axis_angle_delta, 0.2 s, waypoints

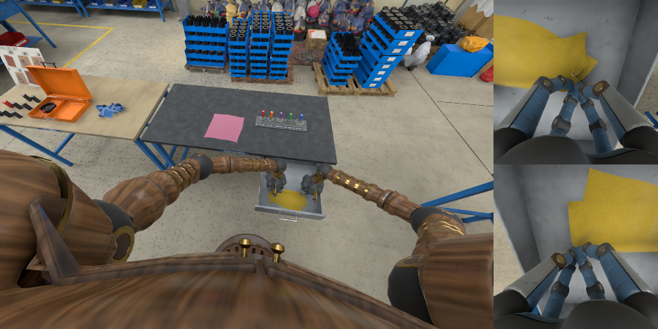R 552 -316 712, -1 5 -100, 71 71 3, 0, tips 0 -6 182, 12 0 176, 3 9 181, -10 3 184. L 550 -107 710, -1 -4 -100, -71 71 -2, 0, tips 0 10 179, 19 0 179, 1 -4 181, -12 1 179. Base. Camera 103 7 1743, 50 8 -86, 15 -99 0

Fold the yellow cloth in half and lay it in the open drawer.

right position: 5.1 0.1 -0.3; rotation: -0.31 -0.95 0.00 0.6; thumb: 0.0 2.0 -1.1; index: -1.6 0.0 -1.0; middle: -0.3 -2.6 -1.7; ring: 3.0 -0.3 -1.7
left position: 5.4 0.0 -0.2; rotation: -0.56 -0.82 0.12 0.8; thumb: 0.0 -1.4 -0.8; index: -2.2 0.0 -1.2; middle: 0.0 2.5 -1.4; ring: 2.2 -0.1 -1.4
base: 0.0 0.0 0.0
